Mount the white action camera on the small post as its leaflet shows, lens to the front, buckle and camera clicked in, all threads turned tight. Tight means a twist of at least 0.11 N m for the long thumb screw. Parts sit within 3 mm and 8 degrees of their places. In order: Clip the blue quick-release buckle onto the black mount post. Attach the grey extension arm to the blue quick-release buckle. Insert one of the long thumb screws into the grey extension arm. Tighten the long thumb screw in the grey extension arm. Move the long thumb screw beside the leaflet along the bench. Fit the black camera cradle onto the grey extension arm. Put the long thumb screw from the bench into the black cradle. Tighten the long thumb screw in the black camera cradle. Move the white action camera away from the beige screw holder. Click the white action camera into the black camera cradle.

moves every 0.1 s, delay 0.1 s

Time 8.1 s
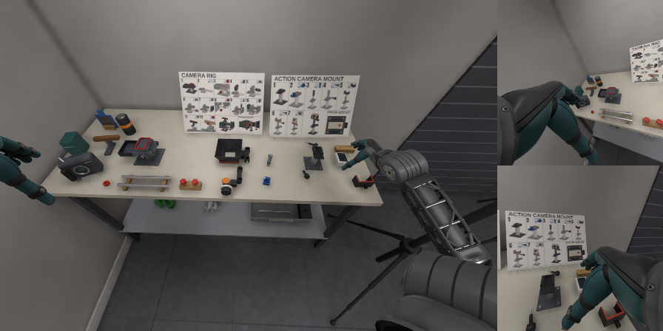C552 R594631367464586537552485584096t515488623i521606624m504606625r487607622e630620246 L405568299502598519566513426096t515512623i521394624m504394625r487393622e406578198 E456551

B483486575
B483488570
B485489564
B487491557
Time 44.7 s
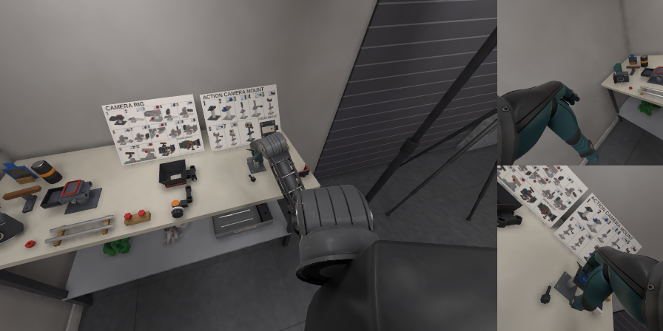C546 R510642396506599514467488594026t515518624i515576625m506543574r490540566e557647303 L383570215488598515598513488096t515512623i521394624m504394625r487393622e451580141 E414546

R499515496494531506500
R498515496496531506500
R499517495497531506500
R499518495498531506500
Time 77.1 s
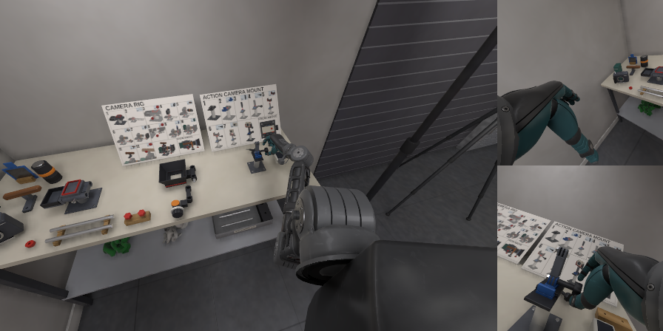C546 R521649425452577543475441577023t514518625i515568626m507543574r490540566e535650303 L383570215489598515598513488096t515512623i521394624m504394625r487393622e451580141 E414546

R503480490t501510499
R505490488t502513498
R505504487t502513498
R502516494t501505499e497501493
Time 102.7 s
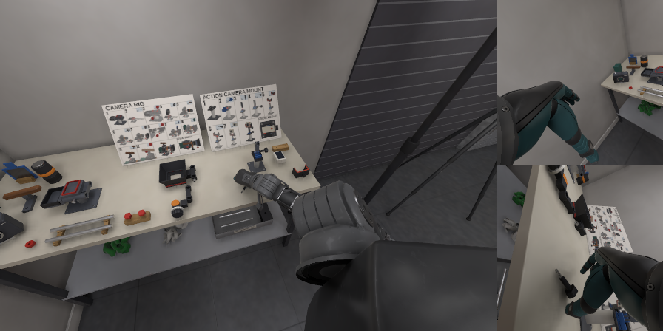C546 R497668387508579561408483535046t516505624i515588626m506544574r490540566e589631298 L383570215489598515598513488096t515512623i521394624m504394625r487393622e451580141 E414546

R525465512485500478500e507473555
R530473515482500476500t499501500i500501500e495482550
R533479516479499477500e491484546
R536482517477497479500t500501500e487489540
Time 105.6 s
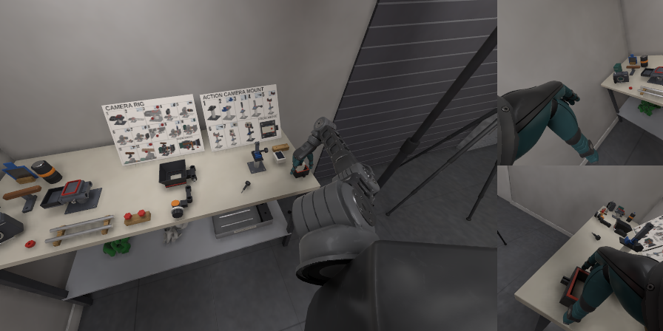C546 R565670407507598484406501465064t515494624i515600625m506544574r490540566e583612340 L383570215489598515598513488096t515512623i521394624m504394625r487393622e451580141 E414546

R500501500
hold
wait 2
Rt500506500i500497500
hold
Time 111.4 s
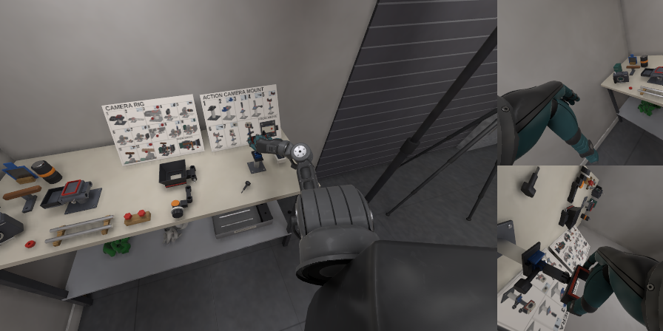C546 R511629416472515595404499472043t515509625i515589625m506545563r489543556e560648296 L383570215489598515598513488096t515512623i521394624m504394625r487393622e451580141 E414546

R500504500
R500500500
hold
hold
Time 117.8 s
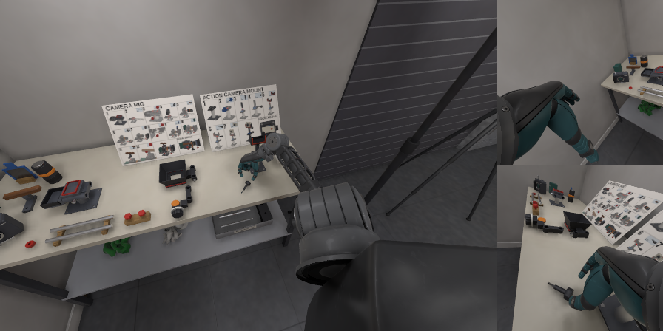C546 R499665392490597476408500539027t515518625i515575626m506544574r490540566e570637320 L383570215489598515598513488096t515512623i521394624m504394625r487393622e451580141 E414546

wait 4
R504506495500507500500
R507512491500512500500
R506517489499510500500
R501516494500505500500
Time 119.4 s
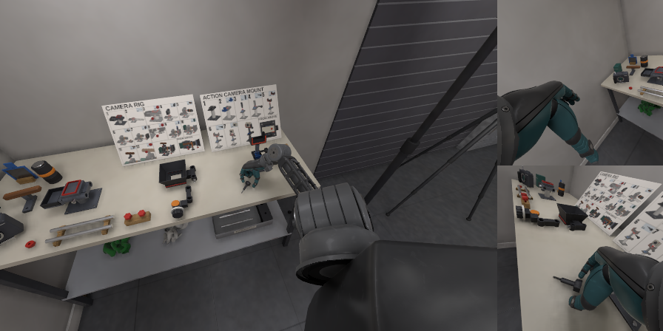C546 R500672388487597478414500550027t515518625i515575626m506544575r490540566e571640311 L383570215489598515598513488096t515512623i521394624m504394625r487393622e451580140 E414546

R501500499t499505500i499494500
Rt500504500i500494500
Rt500505500i500493500
Rt500505500i501493500
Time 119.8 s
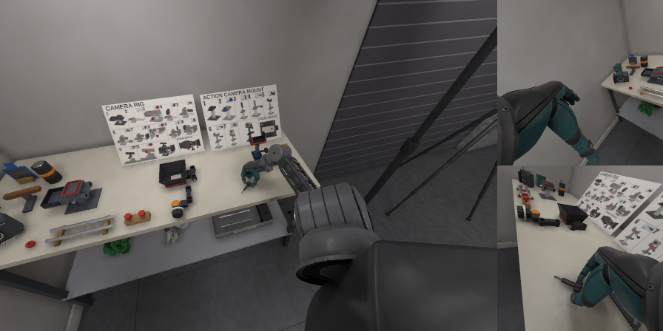C546 R501672388487597478414500550014t515526625i515566626m506544575r490540566e571640311 L383570215489598515598513488096t515512623i521394624m504394625r487393622e451580141 E414546

Rt500502499i500496499
Rt500508498i501490497m500500498r500500499
Rt501515495i502484494m500500497r500500497
Rt502520494i503481493
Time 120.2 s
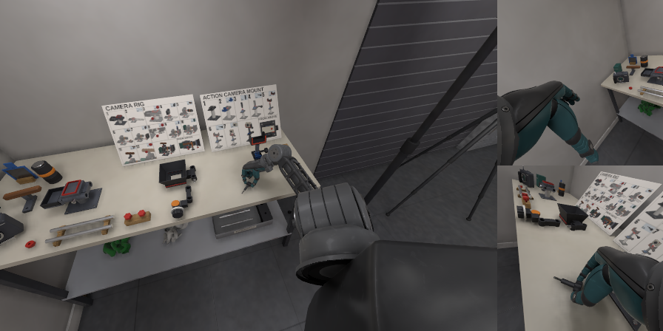C546 R501672388487597478414500550012t515527625i515563626m506544574r490540565e571640311 L383570215489598515598513488096t515512623i521394624m504394625r487393622e451580141 E414546

Rm500500497r500500497
Rt502520494i503481493m500500497r500500497
Rm500500497
Rm500500497r500500497
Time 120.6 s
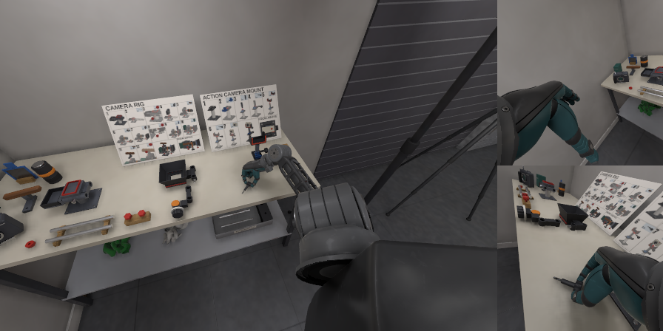C546 R501672388487597478414500550010t515528624i515562626m506544570r490540562e571640311 L383570215489598515598513488096t515512623i521394624m504394625r487393622e451580141 E414546

R500492500
R501478500500500501500m500500497r500501497
R507462501502503505500
R517451501505507512500m500500497
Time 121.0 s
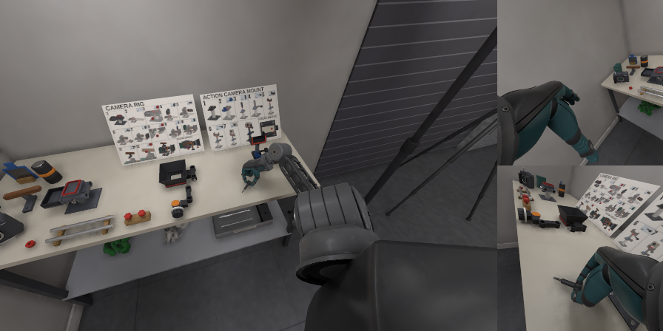C546 R501668387487597478414499550010t515528624i515562626m507544567r490540559e572640311 L383570215489598515598513488096t515512623i521394624m504394625r487393622e451580141 E414546

R529450503509511517500m500500497r500501499e504507471
R539456509511515520500
R545467519511518520500
R548478528512521519500m500501499r499501499
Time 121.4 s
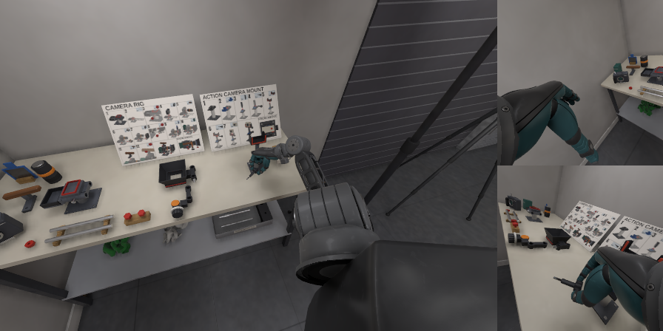C546 R510649390465593492424476560010t515528624i515562626m507544564r490542557e573641302 L383570215489598515598513488096t515512623i521394624m504394625r487393622e451580141 E414546

R545487537512523517500
R536491544511523515500
R524490547510521512500
R512488545509518510500
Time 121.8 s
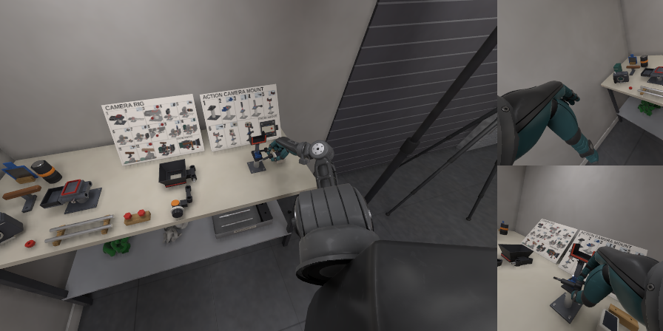C546 R526641405445581519453451573011t515528624i515562626m507545563r489543556e568645296 L383570215489598515598513488096t515512623i521394624m504394625r487393622e451580141 E414546

R503489536507514507500
R499493526504509504500
R498496517503506502500
hold
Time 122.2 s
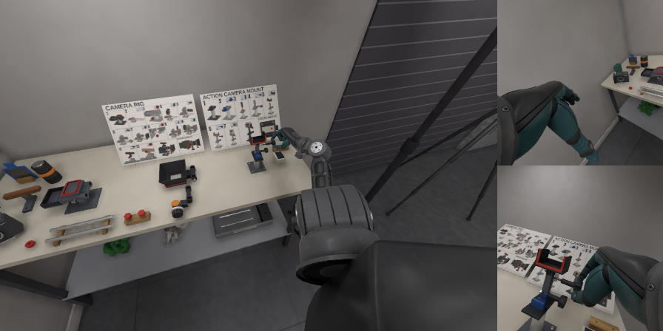C546 R529636420442572538474440575011t515528624i515562626m507545563r489543556e562646301 L383570215488598515598513488096t515512623i521394624m504394625r487393622e451580141 E414546

hold
R500500500500500500500
hold
hold
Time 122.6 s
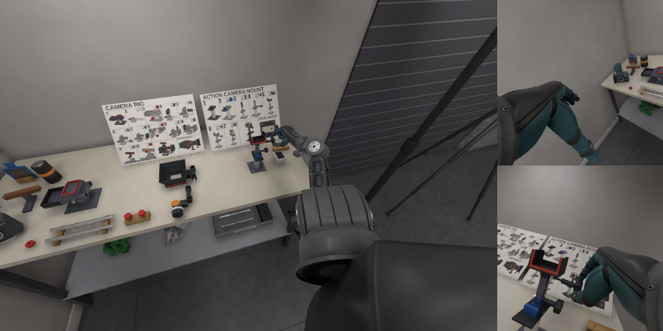C546 R529636423442571540476438575011t515528624i515562626m507545563r489543556e560647302 L383570215489598515598513488096t515512623i521394624m504394625r487393622e451580141 E414546

hold
hold
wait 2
R498499499501499499500
R497498498502498499500
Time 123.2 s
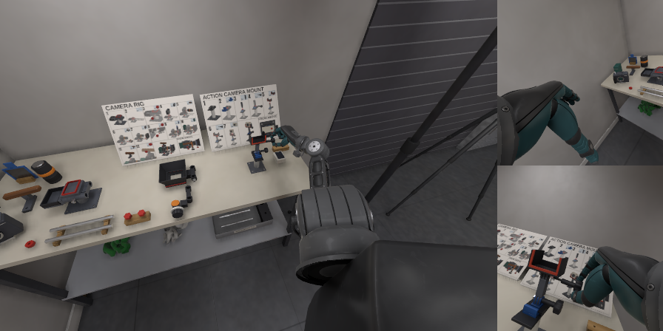C546 R529636423442571540476438575011t515528624i515562626m507545563r489543556e560647302 L383570215489598515598513488096t515512623i521394624m504394625r487393622e451580141 E414546

R497498498502498499500
R497499499502498499500
R497499499
R498499499500499500500
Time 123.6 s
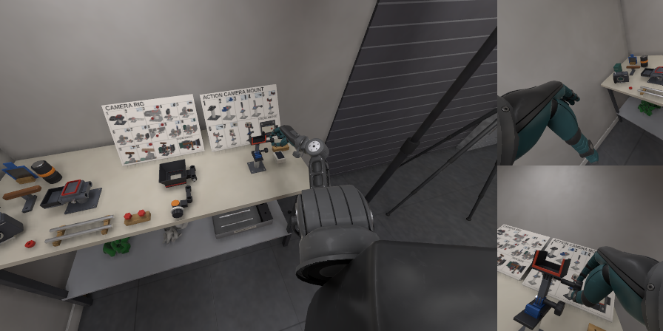C546 R527635422442571541473436572011t515528624i515562626m507545563r489543556e561647302 L383570215489598515598513488096t515512623i521394624m504394625r487393622e451580141 E414546

R499500499
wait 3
R499499500
Re495501500
R498499500
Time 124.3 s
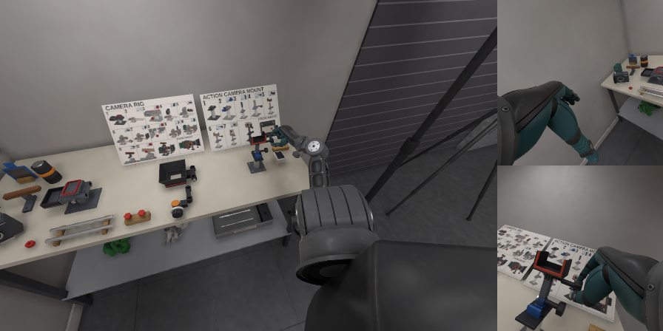C546 R527635422442571540473437572011t515528624i515562626m507545563r489543556e561647302 L383570215489598515598513488096t515512623i521394624m504394625r487393622e451580141 E414546

hold
R499500499
R499500499
R498500499
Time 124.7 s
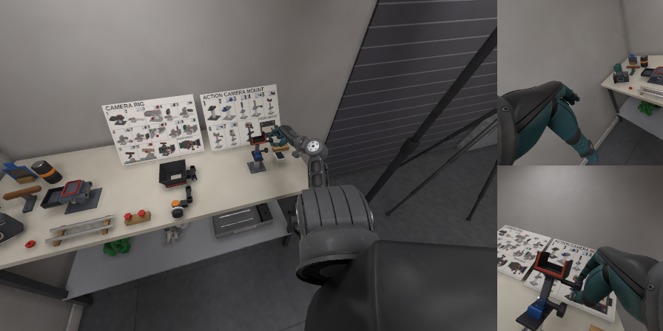C546 R526635422442571540473437572011t515528624i515562626m507545563r489543556e559647302 L383570215489598515598513488096t515512623i521394624m504394625r487393622e451580141 E414546

R498500500
R498500500
R498500500
R497500499
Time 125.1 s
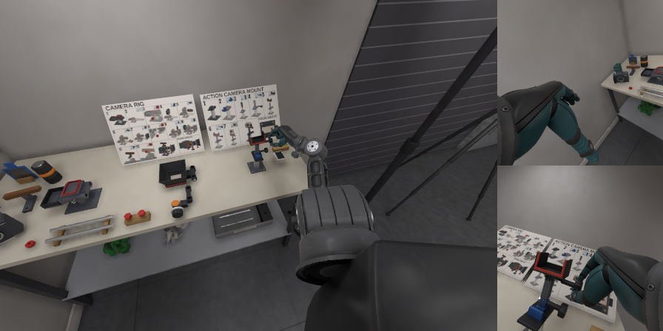C546 R526635421442571540473437572011t515528624i515562626m507545563r489543556e559647302 L383570215489598515598513488096t515512623i521394624m504394625r487393622e451580141 E414546

hold
R497500499
R497500499
R495500499
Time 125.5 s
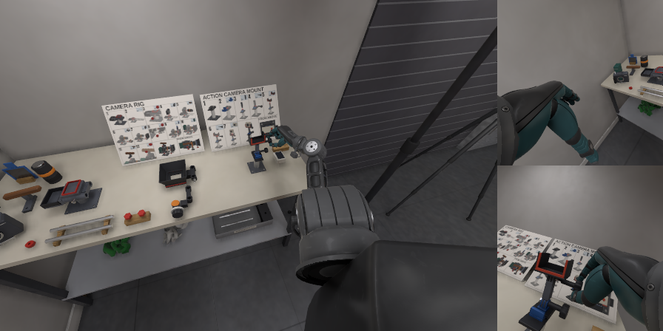C546 R525635421442571540473437572011t515528624i515562626m507545563r489543556e559647302 L383570215489598515598513488096t515512623i521394624m504394625r487393622e451580141 E414546

R495500498
R495500498
R496500499
R496500499
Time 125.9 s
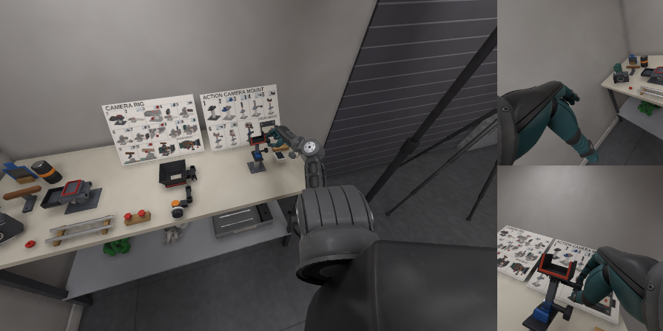C546 R523635420442571540473437572011t515528624i515562626m507545563r489543556e558648301 L383570215489598515598513488096t515512623i521394624m504394625r487393622e451580141 E414546

R495500499
R495500498
R500500500
R501501500
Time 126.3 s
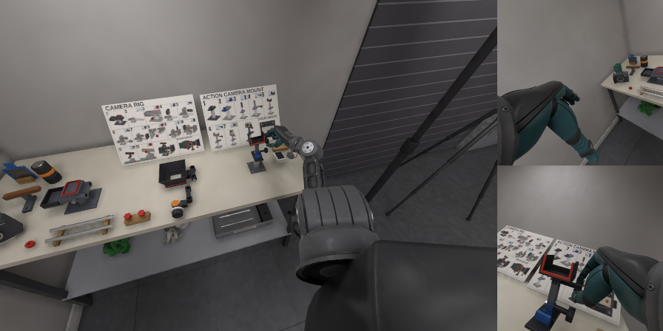C546 R521635420442571540473436572011t514528624i515562626m507545563r489543556e557648301 L383570215489598515598513488096t515512623i521394624m504394625r487393622e451580140 E414546

hold
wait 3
Rt503517495i503483494
R500501500t501508498i501492498
Rt500499500i500501500
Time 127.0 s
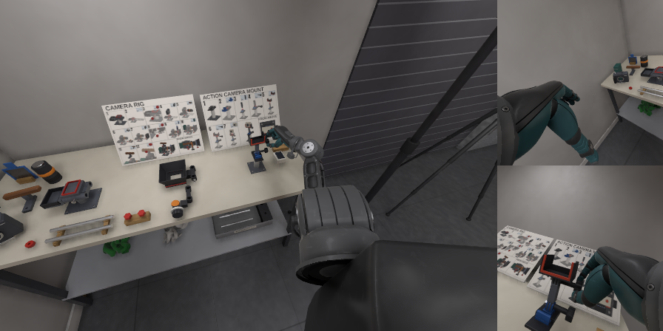C546 R522635420442571540473437572011t514528624i515562626m507545563r489543556e558648301 L383570215489598515598513488096t515512623i521394624m504394625r487393622e451580141 E414546

Rt500497500i500502500
Rt500495500i500504500
hold
Rt500498500i500504500m500500501
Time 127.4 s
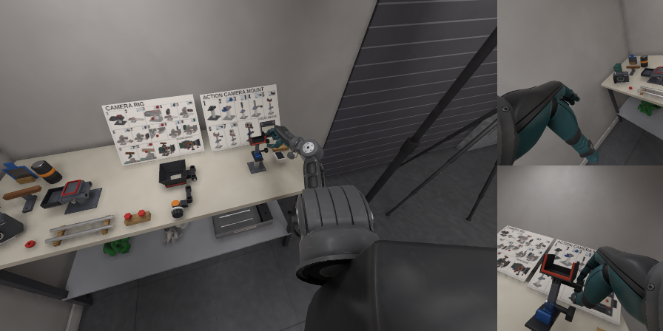C546 R522635420442571540473437572016t514524624i515566626m507545563r489543556e558648301 L383570215489598515598513488096t515512623i521394624m504394625r487393622e451580141 E414546

Rt501501500m500500503r500499504
Rm500498507r500499505
Rm500498508r501499505
Rm500498505r501499506
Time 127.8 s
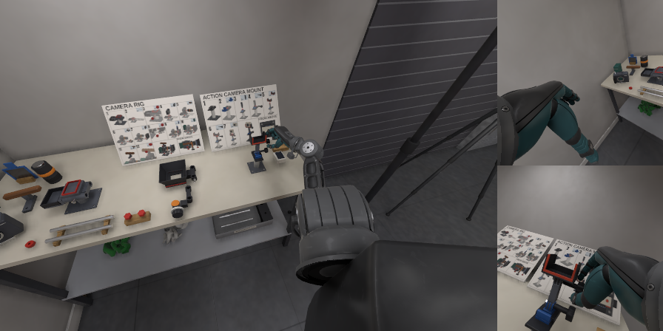C546 R522635420442571540473437572017t515524624i515569626m507544568r489542560e558648301 L383570215489598515598513488096t515512623i521394624m504394625r487393622e451580141 E414546

Rm500499503
Rm500500502r500499504
hold
R501498498m499501502
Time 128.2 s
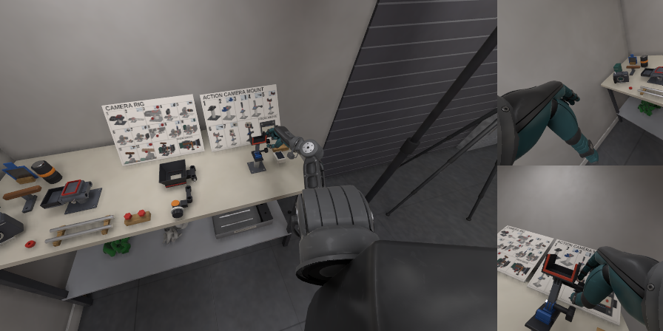C546 R522635420442571540473437572016t515525624i515569626m507543572r490540565e558648301 L383570215489598515598513488096t515512623i521394624m504394625r487393622e451580141 E414546

R504491492499502501500
R507488487498504502500
R506493487
R503506492
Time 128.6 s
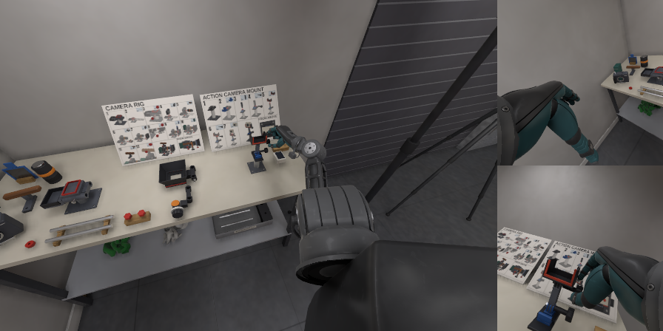C546 R524632417442570541476437574017t515525624i515570626m506543574r490540566e558648298 L383570215489598515598513488096t515512623i521394624m504394625r487393622e451580141 E414546

R501521497
R499531504499500500500
R495526517
R490517525i500493499
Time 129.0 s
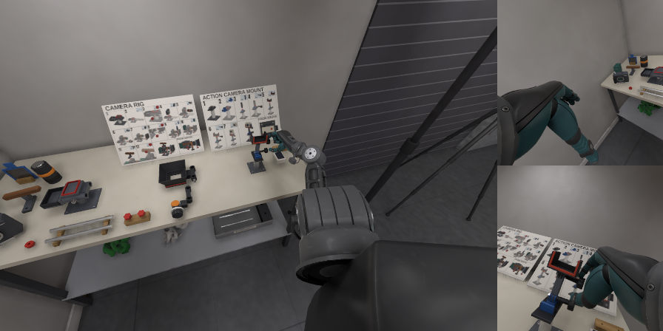C546 R524637416442570542477437574020t515525624i515576626m506543574r490540566e557649295 L383570215489598515598513488096t515512623i521394624m504394625r487393622e451580140 E414546

R493493518i500488498
R499473503i500495499
R505474484i500499500e504500492
R508490474500500500500e502502479
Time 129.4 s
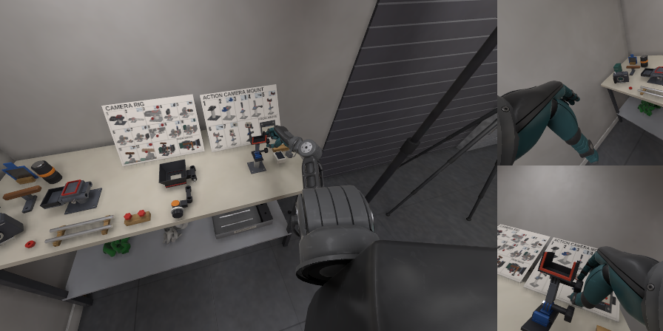C546 R522635422442571541476438575017t515524624i515568625m506543574r490540566e557648302 L383570215489598515598513488096t515512623i521394624m504394625r487393622e451580140 E414546

R506514479i500501500e498503478
R501528497e495502490
R494526518e493501510
R491518527i500492499
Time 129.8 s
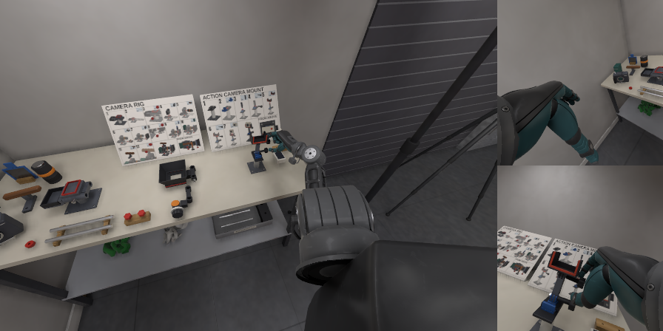C546 R524638417441570542477437574022t515525624i516579626m506543574r490540566e557649295 L383570215489598515598513488096t515512623i521394624m504394625r487393622e451580140 E414546

R494494518i500487499
R499472503i500496500
R504473485i499500500
R508491474
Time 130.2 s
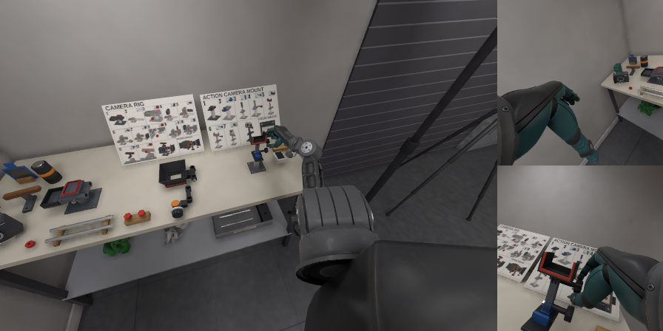C546 R522634422442571541476438575017t515524624i515568625m506543574r490540566e556648301 L383570215489598515598513488096t515512623i521394624m504394625r487393622e451580140 E414546

R507515479
R501528497
R493526519
R489517527i501493500
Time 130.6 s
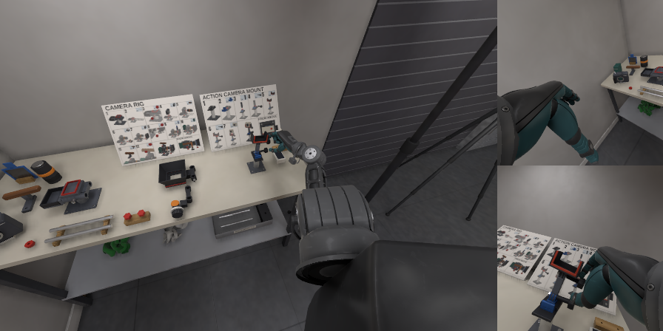C546 R524638417442570542477436574021t515524624i514578625m506543574r490540566e557649294 L383570215489598515598513488096t515512623i521394624m504394625r487393622e451580140 E414546

R493495518i501488499e496498523
R499472503i501497500
R504473485i500499500
R508491474
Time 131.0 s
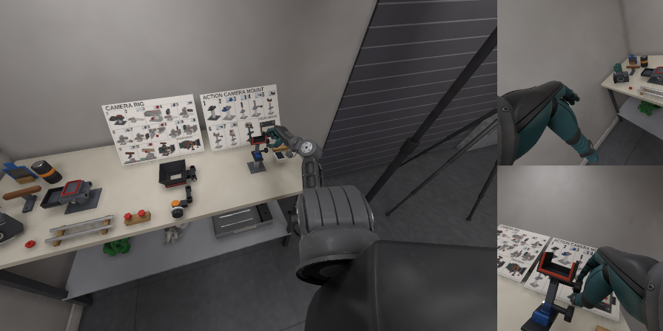C546 R522634422442571540476438575017t515524624i516569625m506543574r490540566e556648302 L383570215489598515598513488096t515512623i521394624m504394625r487393622e451580140 E414546

R507515479
R501528497
R493525518i500499500
R490518526i500492499
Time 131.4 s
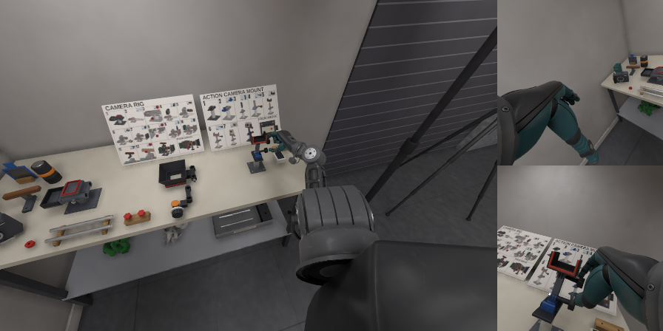C546 R524637416442570542477437574020t515524624i515576626m506543574r490540566e557649295 L383570215489598515598513488096t515512623i521394624m504394625r487393622e451580141 E414546

R494495518i500488499
R499473504i500496499
R504473486i499500500e504500493
R508490474i500501500e502502479
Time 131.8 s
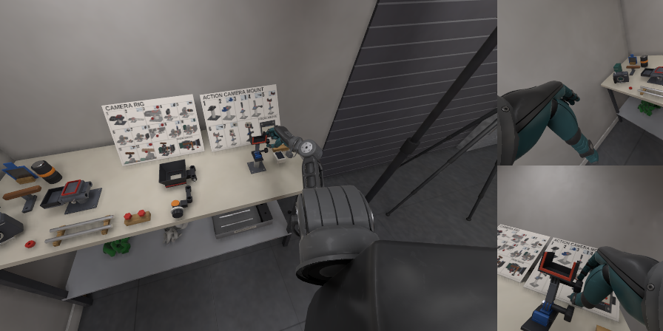C546 R522635422442571541476438575016t515524624i515568625m506543574r490540566e557648301 L383570215489598515598513488096t515512623i521394624m504394625r487393622e451580140 E414546

R507515479e498503478
R501528497
R493526518
R490518526
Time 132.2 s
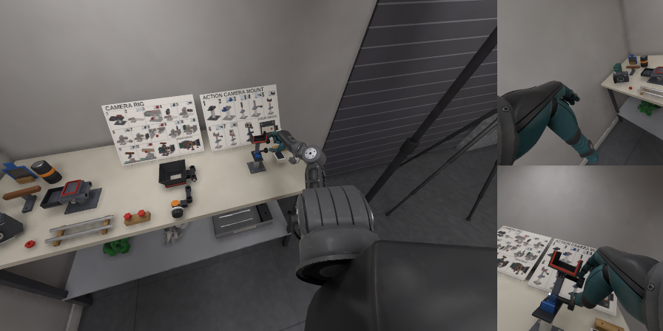C546 R524638417442569542477436574021t515525624i515578626m506543574r490540566e556649295 L383570215489598515598513488096t515512623i521394624m504394625r487393622e451580140 E414546

R493496518i500487499
R499472504i500497500
R504473486
R508490474
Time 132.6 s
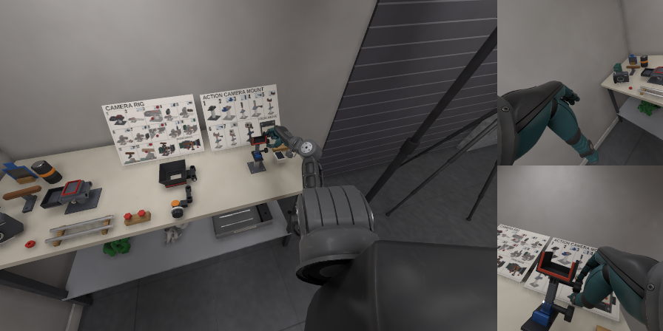C546 R522635422442571540476438575018t515523624i515568625m506543574r490540566e556648302 L383570215489598515598513488096t515512623i521394624m504394625r487393622e451580140 E414546

R507515479t500501500
R501528497e492503490
R494526518
R490518526
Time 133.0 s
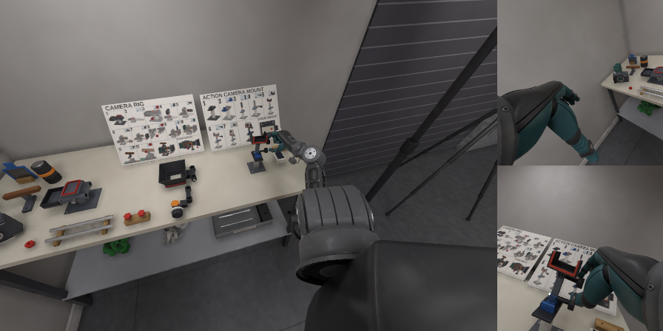C546 R524638417442570542477437574022t515524624i515578626m506543574r490540566e557649295 L383570215489598515598513488096t515512623i521394624m504394625r487393622e451580140 E414546

R493493518i500489499
R499472503i500497499
R504473485i499500500
R508491473i500501500
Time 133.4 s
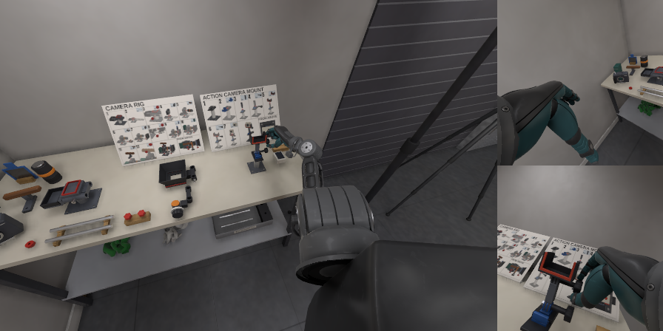C546 R522636422442571541476438575017t515524624i515568625m506543574r490540566e556648302 L383570215489598515598513488096t515512623i521394624m504394625r487393622e451580140 E414546

R507515479
R501528497
R493526519
R490518527i500492499e492500523
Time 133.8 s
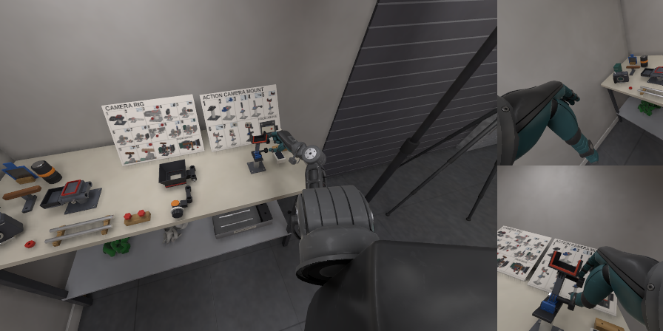C546 R524638417441569542477436574022t515524624i516579626m506543574r490540566e557649294 L383570215489598515598513488096t515512623i521394624m504394625r487393622e451580140 E414546

R493496518i500487499e496498523
R499473503e502498512
R504473486i500499500
R508490474
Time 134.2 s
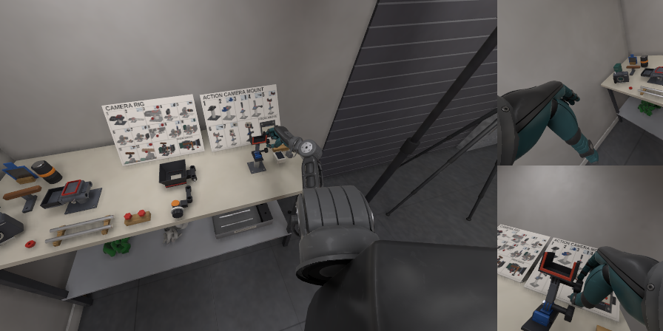C546 R522635422442571540476438575017t515524624i516568625m506543574r490540566e556648302 L383570215488598515598513488096t515512623i521394624m504394625r487393622e451580140 E414546

R507515479i500501500
R501528497i499501500
R493526518
R490517526i500493499
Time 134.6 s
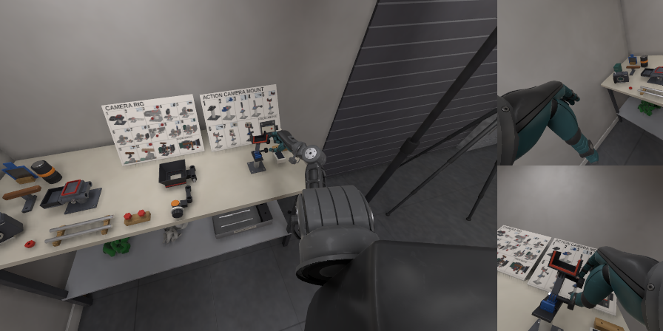C546 R524638417442570542477436574022t515524624i515578626m506543574r490540566e556649295 L383570215489598515598513488096t515512623i521394624m504394625r487393622e451580140 E414546

R493496518i500487499
R499474504i500495500
R503479490i500499500
R505495483i500501500
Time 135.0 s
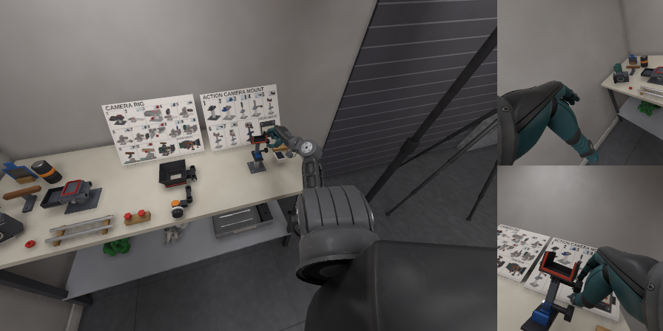C546 R522635422442571541476438575017t515524624i515568625m506543574r490540566e556648302 L383570215489598515598513488096t515512623i521394624m504394625r487393622e451580140 E414546

R502505491m500500501
R498504504
R497501509
Re496500503
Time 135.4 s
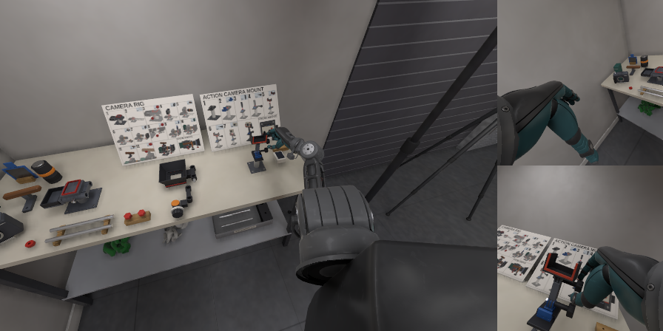C546 R523636420442571540476438575017t515524624i515570625m506543574r490540566e557648299 L383570215489598515598513488096t515512623i521394624m504394625r487393622e451580140 E414546

hold
hold
hold
hold
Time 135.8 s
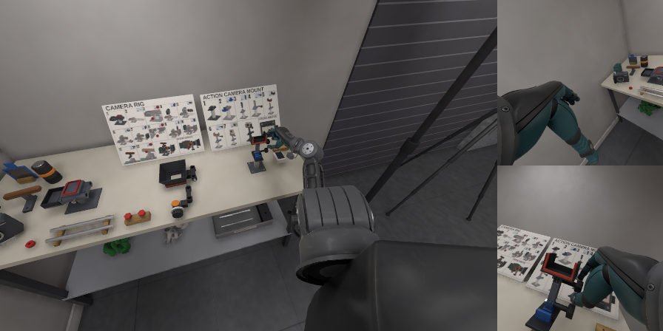C546 R523636420442571540476438575017t515524624i515570625m506543574r490540566e556648300 L383570215489598515598513488096t515512623i521394624m504394625r487393622e451580141 E414546

R502492493
R504484487
R504488486
R503501491
